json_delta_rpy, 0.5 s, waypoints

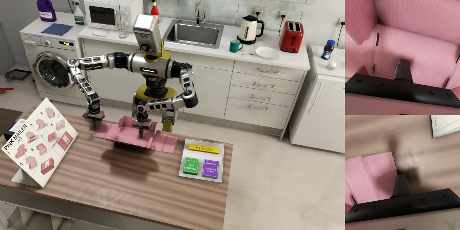R 419 -258 13, 15 -1 -99, 2 -100 1, 0. L 410 50 16, 19 0 -98, 2 -100 0, 0. Base. Camera 1682 558 1373, -73 -18 -65, -26 96 3

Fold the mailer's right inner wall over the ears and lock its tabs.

{"right": {"position": {"x": 1.0, "y": 6.7, "z": 4.5}, "rotation": {"roll": 0.7, "pitch": 0.2, "yaw": 0.2}}, "left": {"position": {"x": 0.7, "y": 0.2, "z": -12.8}, "rotation": {"roll": -0.1, "pitch": 0.3, "yaw": 0.0}, "grip": 0.01}, "base": {"forward": 0.0, "left": 0.1, "turn_left": 0.0}}
